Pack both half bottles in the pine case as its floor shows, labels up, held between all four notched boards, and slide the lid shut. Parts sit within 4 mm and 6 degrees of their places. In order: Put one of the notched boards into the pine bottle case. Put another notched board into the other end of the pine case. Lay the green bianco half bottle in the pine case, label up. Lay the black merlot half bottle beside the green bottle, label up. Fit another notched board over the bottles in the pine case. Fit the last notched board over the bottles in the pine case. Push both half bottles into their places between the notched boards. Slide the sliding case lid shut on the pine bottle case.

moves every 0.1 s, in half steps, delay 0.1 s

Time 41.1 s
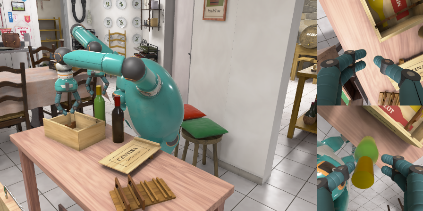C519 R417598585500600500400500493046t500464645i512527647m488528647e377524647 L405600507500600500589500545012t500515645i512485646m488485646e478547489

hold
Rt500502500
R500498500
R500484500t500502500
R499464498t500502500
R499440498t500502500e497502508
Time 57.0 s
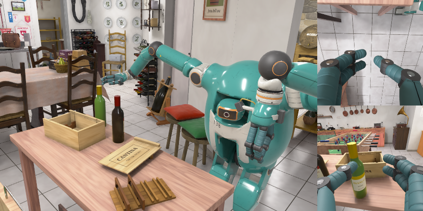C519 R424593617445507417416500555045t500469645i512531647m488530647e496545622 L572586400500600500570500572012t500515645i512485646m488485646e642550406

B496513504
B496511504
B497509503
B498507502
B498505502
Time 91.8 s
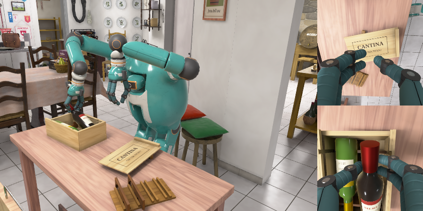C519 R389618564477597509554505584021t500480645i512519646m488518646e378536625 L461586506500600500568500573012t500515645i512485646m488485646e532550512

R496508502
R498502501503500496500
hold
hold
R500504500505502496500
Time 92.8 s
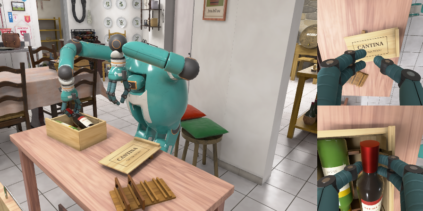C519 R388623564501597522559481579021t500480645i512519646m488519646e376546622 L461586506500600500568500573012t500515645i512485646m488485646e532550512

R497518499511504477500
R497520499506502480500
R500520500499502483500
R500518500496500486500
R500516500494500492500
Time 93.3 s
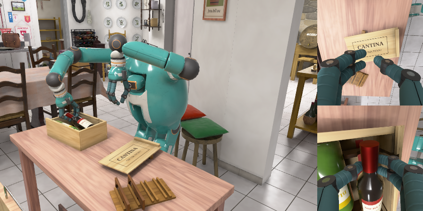C519 R387629564521594528556465575021t500480645i512519646m488518646e376556620 L461586506500600500568500573012t500515645i512485646m488485646e532550512

R502514499495500494500
R502508499496500495500
hold
hold
hold
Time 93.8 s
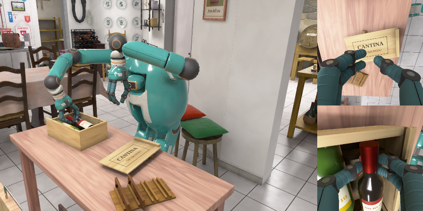C519 R387632564527593524554465576021t500480645i512519646m488519646e374558622 L461586506500600500568500573012t500515645i512485646m488485646e532550512

R500500500t500515494i500487495m500488496
Rt500501500i500499500m500499500
Rt500499500i500501500m500501500
Rt500498500i500503500m500503500
Rt500498500i500503500m500503500
R499496498t500499499
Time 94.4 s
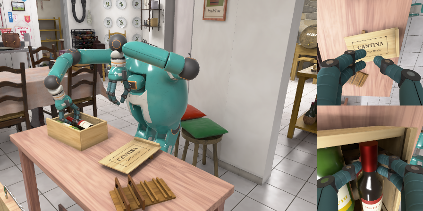C519 R387632564526593524554465576027t500477645i512521646m488521646e374558622 L461586506500600500568500573012t500515645i512485646m488485646e532550512

R496488495i500502500m500502500
R493478494t500499500i500502500m500502500
R493468494
R492458493
R492446493t500499500m500501500
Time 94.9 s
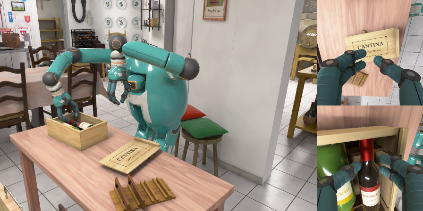C519 R386627563526593524554465576031t500475645i512524647m488523646e375556622 L461586506500600500568500573012t500515645i512485646m488485646e532550512

R493442494
R496450495
R496466497
R498482496
hold
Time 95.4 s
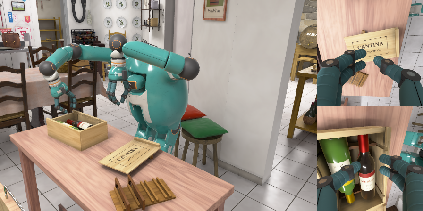C519 R385614562526593524554465576032t500475645i512524647m488524647e376551622 L461586506500600500568500573012t500515645i512485646m488485646e532550512

R500500500
L500500500
R501498502t500502500i500498500m500498500 L502500499500498500500t500502500i500499500
R502492508495494503500t500504499i500496499m500497499e493480514 L511504495500490500500e514492502
R505482515490486507500t500502500i500498500m500498500 L526508490500480500500e531486505
R509468529482474513500t500505499i500496499m500496499 L545512483500466500500e551488509
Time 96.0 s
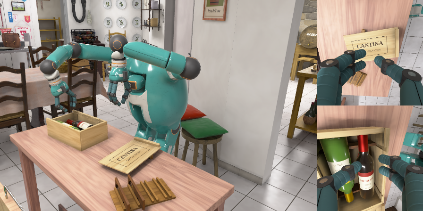C519 R385613563524594523552467579028t500477645i512522646m488522646e376549623 L462586505501600500564500577014t500517645i512485646m488485646e533550513

R514460540475466518500t500499500i500501500m500501500 L562520478500454500500
R516448543472462520500t500499501m500500501 L571522473500444500500
R515456542473464517500m500501501 L575526472500440500500
R511466533479472512500 L576526469500440500500
R506478522486480509500 L576524469500440500500
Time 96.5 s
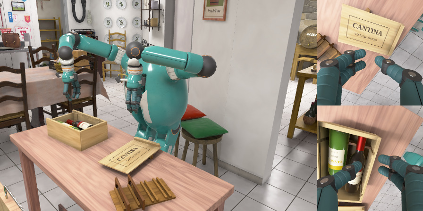C519 R388602572503600504528495596028t500477646i512522646m488522647e369535641 L480592498500600500522500598015t500517645i512485646m488485646e549548516

R503490512494490505500 L572524471500442500500
L567522473500448500500
L550516479500462500500
L533510485500474500500
L516506492500486500500
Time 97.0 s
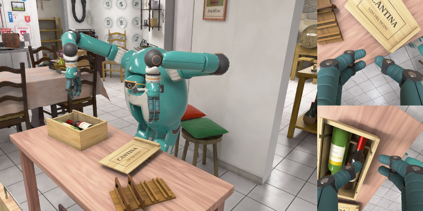C519 R388600574500600500522500598028t500477646i512522646m488522647e368532646 L497598491500600500476500597015t500517645i512485646m488485646e564546523

hold
hold
B500500499
B504501491
B511502475
B519503458
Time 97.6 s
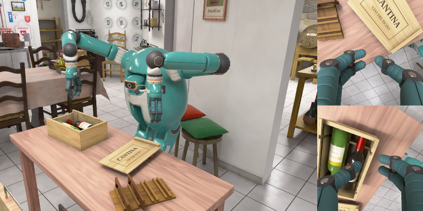C519 R388600575500600500523500597028t500477646i512522646m488522647e368532647 L497598490500600500473500596015t500517645i512485646m488485646e564546523

B526503445
B530503437
R497500499 B531503435
B529504438
B525503446
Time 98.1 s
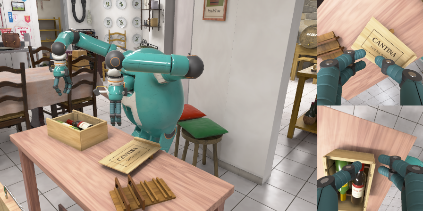C519 R370600584500600500540500592028t500477646i512522646m488522647e363533660 L462598481500600500491500600015t500517645i512485646m488485646e530546499

B519502458
B511501474
hold
hold
L505498502
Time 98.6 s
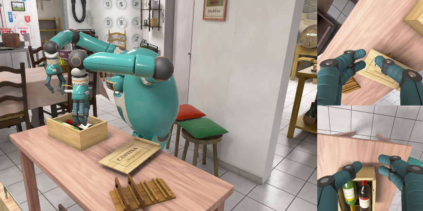C519 R356600596500600500554500584028t500477646i512522646m488522647e362532670 L431598479501600500507500600015t500517645i512485646m488485646e505546488

hold
hold
hold
hold
L513504490500490500500
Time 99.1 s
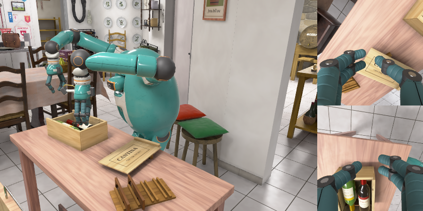C519 R357600595500600500554500584028t500477646i512522646m488522647e362533670 L432598479500600500507500600015t500517645i512485646m488485646e506546488

L525510477500476500500
L540518464500458500500
L554522450500446500500
L563526442500438500500
L565526441500434500500
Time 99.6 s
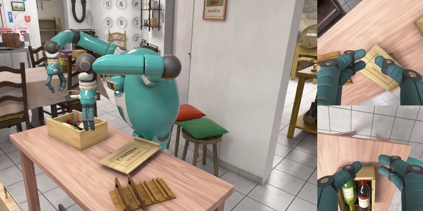C519 R357600595500600500554500584028t500477646i512522646m488522647e362532670 L440602471500600500478500598015t500517645i512485646m488485646e513544490

L565526441500434500500
L564526439500434500500
L566528438500434500500
L565528441500434500500
L565528441500434500500
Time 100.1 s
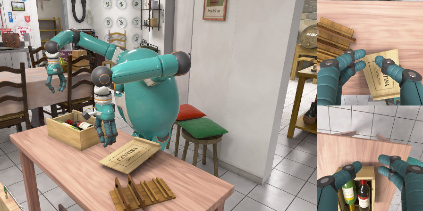C519 R357600596500600500554500584028t500477646i512522646m488522647e362532670 L456608456501600500429500571015t500517645i512485646m488485646e521542494

L565526441500434500500
L566526438498434501500
L564528439498434501500
L565528441500434500500
L565528441500436500500
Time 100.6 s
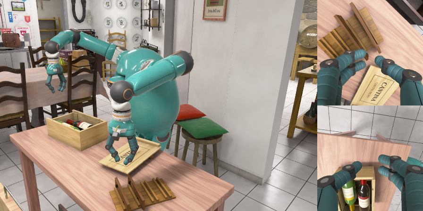C519 R357600596500600500554500584028t500477646i512522646m488522647e362532670 L476616438500600500400500509015t500517645i512485646m488485646e523542495

L562530443500438500500
L553534449500446500500
L536536468500464500500
L516534486500484500500
L503522496
